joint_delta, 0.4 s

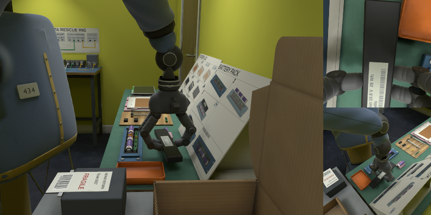R joints 127 15 -115 125 -57 20 -10, 556 46 36, 0 1 -100, -88 -48 -1, 36, tips 0 -29 158, 15 29 159, -15 29 159. Torso joints 469. Camera 769 -687 359, -29 92 -25, 95 31 2

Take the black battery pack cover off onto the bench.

R480494483502509471497485t500514494i500487495m500487496
